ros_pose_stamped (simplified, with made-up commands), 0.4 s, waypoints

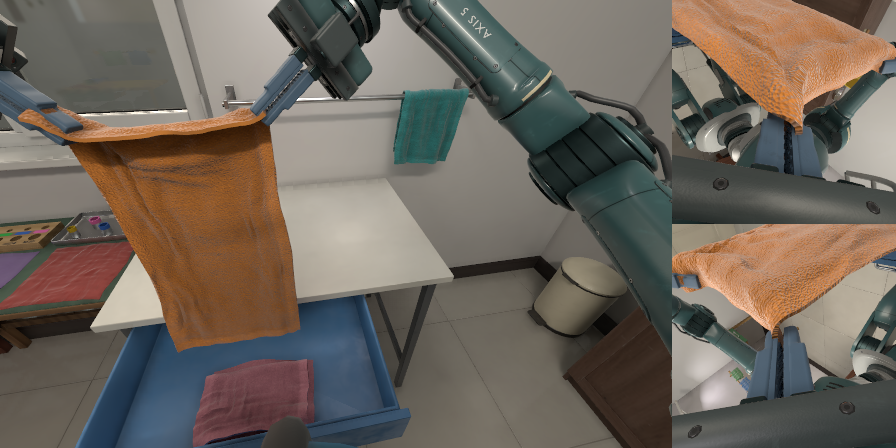R 441 17 1259, -27 73 -63, 5 -64 -77, 3. L 439 227 1250, -25 -73 -63, -2 -65 76, 3. Base. Camera 115 -13 1337, 79 -12 -60, -15 -99 0
right_pose: {position: {x: 0.4413, y: 0.0166, z: 1.2591}, orientation: {x: -0.898, y: -0.081, z: 0.112, w: 0.418}}
right_gripper: {position: 0.0028}
left_pose: {position: {x: 0.4390, y: 0.2274, z: 1.2495}, orientation: {x: 0.901, y: -0.061, z: -0.110, w: 0.415}}
left_gripper: {position: 0.0033}
base: {forward: 0.0000, left: 0.0000, turn_left: 0.000}

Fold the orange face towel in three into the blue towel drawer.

right_pose: {position: {x: 0.4443, y: 0.0126, z: 1.2133}, orientation: {x: -0.898, y: -0.082, z: 0.108, w: 0.419}}
right_gripper: {position: 0.0000}
left_pose: {position: {x: 0.4406, y: 0.2242, z: 1.2029}, orientation: {x: 0.903, y: -0.062, z: -0.104, w: 0.413}}
left_gripper: {position: 0.0000}
base: {forward: 0.0000, left: 0.0002, turn_left: 0.000}
